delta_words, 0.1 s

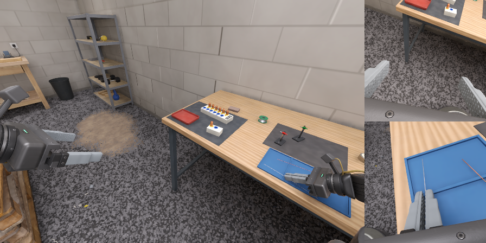R 430 508 377, -52 58 62, 77 0 64, 4. L -245 243 267, 41 64 65, 84 2 -55, 110. Base. Camera 1345, 0 54 84, 100 0 0

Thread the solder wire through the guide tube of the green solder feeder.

R left 1 tipaway 0 close 3 L right 0 B500500500
